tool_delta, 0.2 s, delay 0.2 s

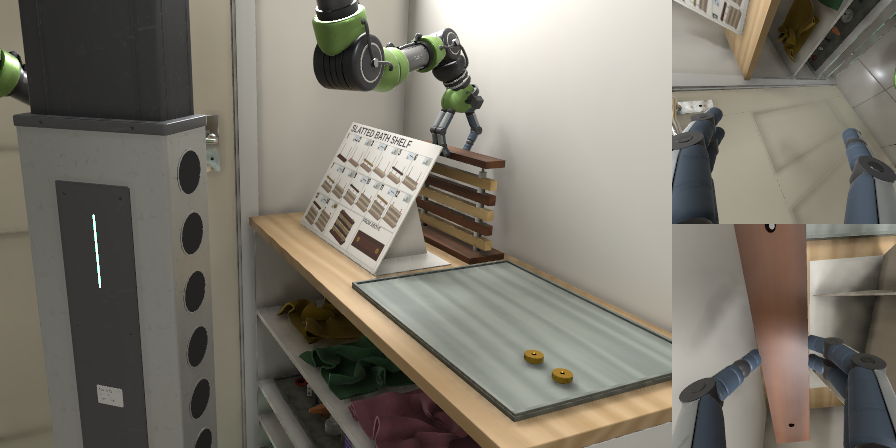R 283 243 1485, -4 100 -3, -90 -4 -43, 45, tips 0 -31 144, 12 31 146, -12 31 146. L -411 356 1339, 34 64 69, -29 77 -58, 126, tips 0 75 145, 12 -74 147, -12 -74 147. Base. Camera 475, 0 28 96, 100 -2 0

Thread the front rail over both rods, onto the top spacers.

R501501502500500500485t500530489i500474492m500474491 L500500500500500500500t500500500i500500500m500500500 B500500500
